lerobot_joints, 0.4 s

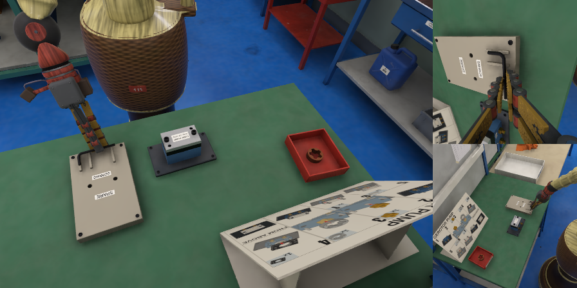R joints 19 -27 87 84 53 26 -174, 514 -64 51, 41 23 -88, -85 -25 -46, 5. Torso joints 263. Base. Camera 953 166 619, -59 11 -80, 11 99 5
{"j1.pos": 19.3, "j2.pos": -26.5, "j3.pos": 86.8, "j4.pos": 84.0, "j5.pos": 53.4, "j6.pos": 26.3, "j7.pos": -173.7, "grip.pos": 4, "t1.pos": 262.9, "forward.pos": 0.0, "left.pos": 0.0, "turn_left.pos": 0.0}

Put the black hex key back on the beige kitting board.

{"j1.pos": 19.1, "j2.pos": -26.5, "j3.pos": 87.7, "j4.pos": 83.1, "j5.pos": 53.7, "j6.pos": 26.0, "j7.pos": -173.8, "grip.pos": 11, "t1.pos": 262.9, "forward.pos": 0.0, "left.pos": -0.2, "turn_left.pos": 0.0}
